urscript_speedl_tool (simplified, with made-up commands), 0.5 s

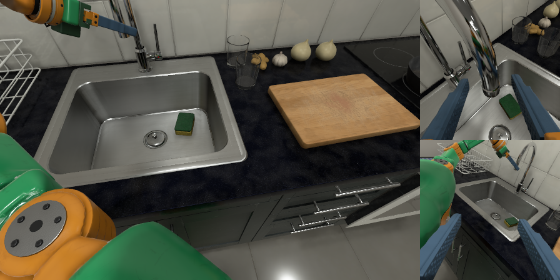R 164 140 8, -72 30 62, 61 -16 78, 80. L -208 202 494, 45 55 71, 84 0 -54, 60. Camera 1339, 0 78 62, 100 0 0

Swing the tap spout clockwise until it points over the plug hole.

right: speedl(in_tool([0.000, -0.001, 0.000, 0.00, 0.00, 0.00]), a=5)
right: rq_move(0)
left: speedl(in_tool([-0.070, 0.001, -0.132, 0.00, 0.00, 0.00]), a=5)
left: rq_move(65)
